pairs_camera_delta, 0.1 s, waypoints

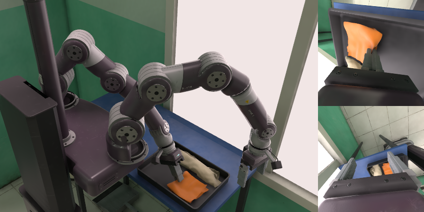R 325 247 1171, -2 82 57, -80 33 -50, 93. L 81 291 1348, 36 91 22, -64 6 77, 4. Base. Camera 1041, 1 -82 -58

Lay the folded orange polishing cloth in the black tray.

R: position x=+0 y=+0 z=+0 rotation rx=-0.2 ry=-0.4 rz=-0.5 | L: position x=-5 y=-3 z=+4 rotation rx=-0.1 ry=-0.2 rz=+0.4 grip=-4 | base forward=+0 left=+0 turn_left=+0.0
